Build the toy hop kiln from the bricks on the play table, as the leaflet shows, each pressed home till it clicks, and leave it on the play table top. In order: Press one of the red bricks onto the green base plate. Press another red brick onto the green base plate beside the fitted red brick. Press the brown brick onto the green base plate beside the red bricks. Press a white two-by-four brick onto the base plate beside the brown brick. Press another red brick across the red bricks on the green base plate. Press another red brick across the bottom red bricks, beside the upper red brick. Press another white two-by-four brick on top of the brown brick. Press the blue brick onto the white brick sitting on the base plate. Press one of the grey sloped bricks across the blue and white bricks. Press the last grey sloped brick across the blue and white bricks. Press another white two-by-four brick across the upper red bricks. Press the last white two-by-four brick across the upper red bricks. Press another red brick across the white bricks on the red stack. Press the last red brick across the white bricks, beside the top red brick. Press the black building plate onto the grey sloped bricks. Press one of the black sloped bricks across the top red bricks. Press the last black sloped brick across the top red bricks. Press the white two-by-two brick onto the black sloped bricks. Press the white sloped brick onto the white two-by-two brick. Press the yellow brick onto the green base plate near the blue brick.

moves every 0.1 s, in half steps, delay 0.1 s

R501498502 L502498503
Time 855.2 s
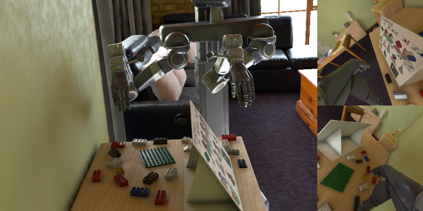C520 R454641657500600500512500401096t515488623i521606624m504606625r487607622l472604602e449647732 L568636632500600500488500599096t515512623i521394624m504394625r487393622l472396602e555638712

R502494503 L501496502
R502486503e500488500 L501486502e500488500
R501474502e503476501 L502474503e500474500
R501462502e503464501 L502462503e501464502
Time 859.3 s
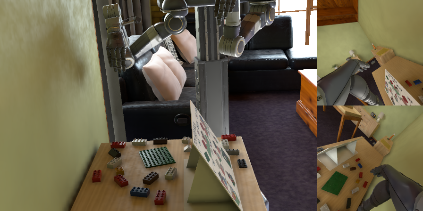C520 R454599657500600500512500401096t515488623i521606624m504606625r487607622l472604602e449606732 L549554625478591464520540589096t515512623i521394624m504394625r487393622l472396602e572592687

L467490526494528485500e568484451
L472504527499522484500e575482453
L481508525502512492500e575476458
L490506521503500501500e574468463
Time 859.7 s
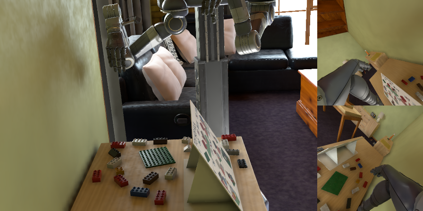C520 R454599657500600500512500401096t515488623i521606624m504606625r487607622l472604602e449606732 L542552629482591464539541583096t515512623i521394624m504394625r487393622l472396602e587588675

L497512517506492505500e578466468
L504528512509490503500e581464473
L512544506514486500500e578466480
L521556502518482497500e573464486
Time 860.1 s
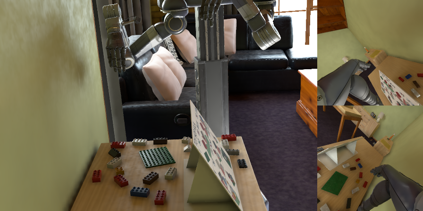C520 R454599657500600500512500401096t515488623i521606624m504606625r487607622l472604602e449606732 L541558633484593468534536587096t515512623i521394624m504394625r487393622l472396602e605581668

L530564501519480496500e576464491
L538570498521478495500e573466496
L547570497521476495500e566470501
L551570496521474495500e558470503
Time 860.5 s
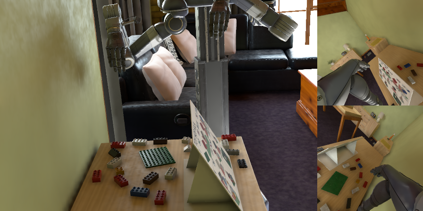C520 R454599657500600500512500401096t515488623i521606624m504606625r487607622l472604602e449606732 L548573632491598481520521596096t515512623i521394624m504394625r487393622l472396602e622573666

L554564497518474495500e553474507
L552558498517474496500e543478509
L550552502517476496500e535478508
L546544503514480495500e529486507
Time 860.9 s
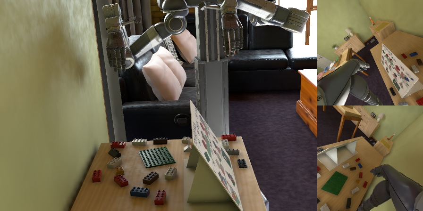C520 R454599657500600500512500401096t515488623i521606624m504606625r487607622l472604602e449606732 L560588632497600493500507600096t515512623i521394624m504394625r487393622l472396602e634568667

L537532501509484496500e523490506
L528524502506488498500e516488506
L519514504503492498500e509494503
L509502503502496499500e500500500
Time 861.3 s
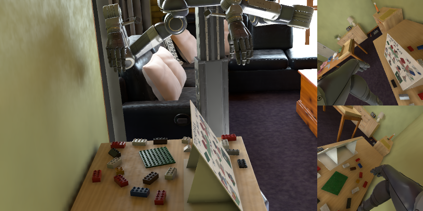C520 R454600657500600500512500401096t515488623i521606624m504606625r487607622l472604602e449606732 L567595632500600500489500599096t515512623i521394624m504394625r487393622l472396602e639565669

Le497496499
hold
hold
L501498502
